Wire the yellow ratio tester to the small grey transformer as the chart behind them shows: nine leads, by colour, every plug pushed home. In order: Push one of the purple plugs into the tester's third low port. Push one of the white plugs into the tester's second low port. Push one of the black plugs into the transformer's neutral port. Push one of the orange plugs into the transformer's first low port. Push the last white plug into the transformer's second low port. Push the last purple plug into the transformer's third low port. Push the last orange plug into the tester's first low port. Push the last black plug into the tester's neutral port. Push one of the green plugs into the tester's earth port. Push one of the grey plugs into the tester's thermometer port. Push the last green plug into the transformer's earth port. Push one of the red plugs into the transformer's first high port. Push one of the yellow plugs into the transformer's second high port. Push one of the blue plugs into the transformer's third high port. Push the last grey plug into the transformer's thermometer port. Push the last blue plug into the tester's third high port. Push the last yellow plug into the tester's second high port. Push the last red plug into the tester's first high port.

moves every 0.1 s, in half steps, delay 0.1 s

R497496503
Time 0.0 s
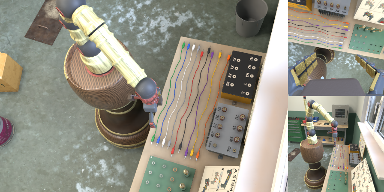C567 R452858371500600500491500400132e390742440

R497500503
R500508503e503512497
R500518503e503524497
R497528503e502534499
R497536503e502540499
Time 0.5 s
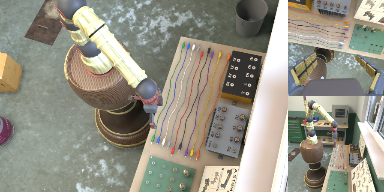C567 R452861371500600500491500400132e390744440

R497546503e505544496
R497550503e506544495
R498544501e505542496
R500538503e503542497
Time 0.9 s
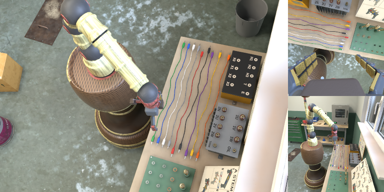C567 R452871371500600500491500400132e391753440

R500536503e502542499
R497538503e502542499
R497536503e502542499
R498536501e502542499
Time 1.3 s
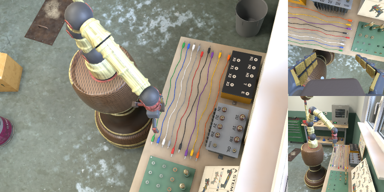C567 R452880371500600500491500400132e391762440

R498538501e503542497
R498538501e503542497
R497538503e502542499
R498538504e502542499
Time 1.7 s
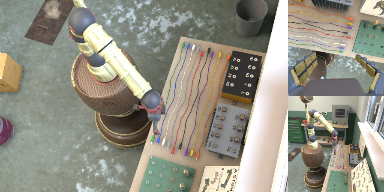C567 R452889371500600500491500400132e391771439

R500536503e502542499
R498536501e502542499
R498538501e502542499
R497538503e502542499
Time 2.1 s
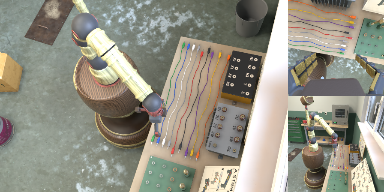C567 R452898371500600500491500400132e391780440

R498536501e502542499
R498536501e502542499
R498534501e502540499
R497528503e498538501
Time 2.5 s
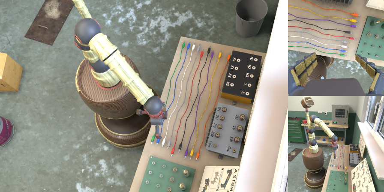C567 R452907371500600500491500400132e390789440

R497516503e498528501
hold
hold
hold
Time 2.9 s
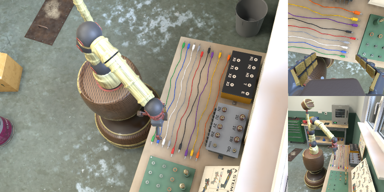C567 R452911371500600500491500400132e390795440

R500500503
hold
R498498501500500500460
R498498504500500500460
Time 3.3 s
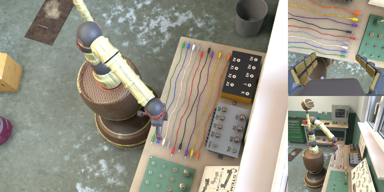C567 R452911371500600500491500400132e390795440

R502498509502502499460
R514500525503510497500
R526502543506520495500
R544504568511532491460
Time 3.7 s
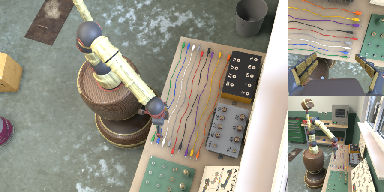C567 R454912375501600502486502401127e390795440

R558506587514540488460
R564508598515544490460
R565510602519546492460
R567510603522548492460
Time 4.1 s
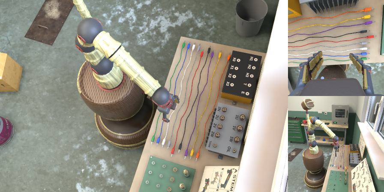C567 R467914393509599510457513411093e391795444

R568512602523548493460
R567512603524548498460
R567514603526550499460
R565514605525550502460
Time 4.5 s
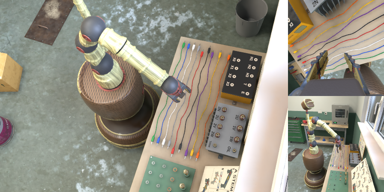C567 R482917415517596521429526435056e394795446

R565514605525548502467
R568512605527548504500
R566514606528550508500
R566514606527550511500
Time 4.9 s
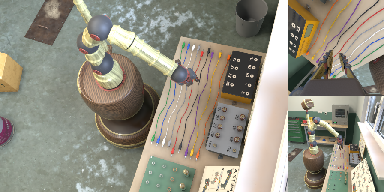C567 R497921438522593530410531471020e401797448

R566516606529550512500
R565514605527548514500
R563516602526546515500
R554524588522538510500
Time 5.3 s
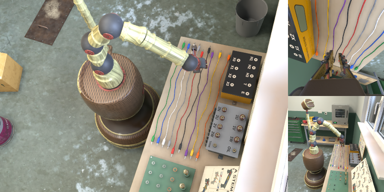C567 R511925461524589539403522510019e412800450

R543532569516528507500
R525534542511518504500
R515530521
R506518508503502497500
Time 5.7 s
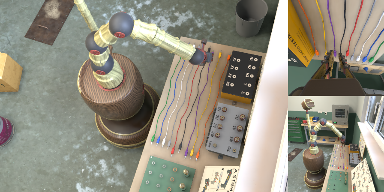C567 R519933474526586543406514530019e422804453

hold
R499498498
hold
hold
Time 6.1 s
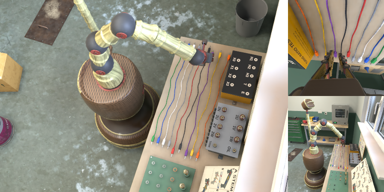C567 R520935475527586544406514530019e424806454

hold
hold
R496494495
hold
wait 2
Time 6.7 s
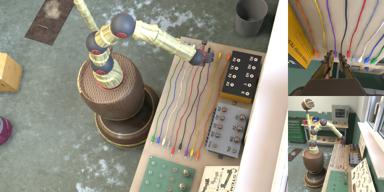C567 R520934474527586544406514530019e423806453

R500500503
R502502506
R507510515501500502500
R512518521
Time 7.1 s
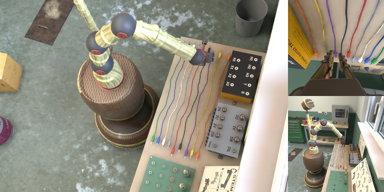C567 R520935475527586544406514530019e424806454

R511522519
R508520512502500499481
R502512506
R498506501
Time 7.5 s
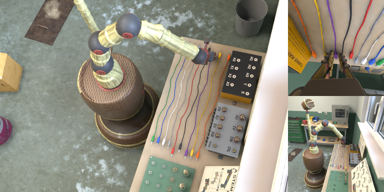C567 R523941479526586544406513530019e429809455

hold
R497498500
hold
hold
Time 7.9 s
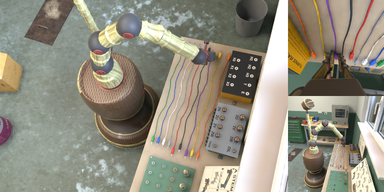C567 R523941480527586544406514530012e429810455

hold
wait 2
R497492500
R496480498498500501500
R498464494496498501500
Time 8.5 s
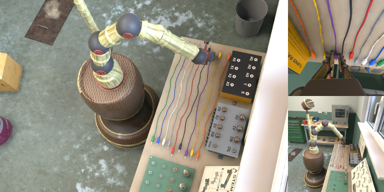C567 R523940480526586544406513530012e429809455

R503450485488490505500
R509442474478482511500
R519444460466474516500
R527448451456470516500
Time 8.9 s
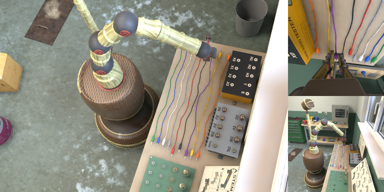C567 R524930476518592536403512520012e427806456

R529452447448468513500
R526452447444468508500
R523452449443468504500
R521454451442468499500
